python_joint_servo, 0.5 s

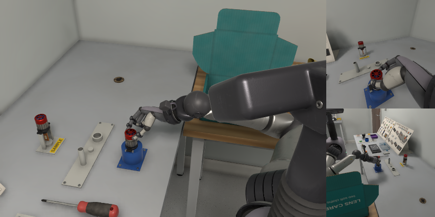R joints 141 101 57 133 -108 -54 89, 462 -236 98, 41 65 -64, 84 -54 -1, 16, tips 13 19 104, 12 59 105, 6 38 53, -8 36 47. Torso joints 589. Base. Camera 102 297 658, 36 -72 -60, -89 -45 1
arm.servo_j([2.467, 1.771, 0.987, 2.315, -1.883, -0.945, 1.555])
arm.gripper.move(0.016)
arm.move_thumb(0.013, 0.019, 0.104)
arm.move_index(0.012, 0.059, 0.105)
arm.move_middle(0.006, 0.038, 0.053)
arm.move_ring(-0.008, 0.036, 0.047)
torso.move(0.589)
base.move(0.000, 0.000, 0.000)

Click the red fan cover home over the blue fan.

arm.servo_j([2.447, 1.788, 0.963, 2.325, -1.919, -0.916, 1.559])
arm.gripper.move(0.001)
arm.move_thumb(0.014, 0.034, 0.101)
arm.move_index(0.014, 0.045, 0.102)
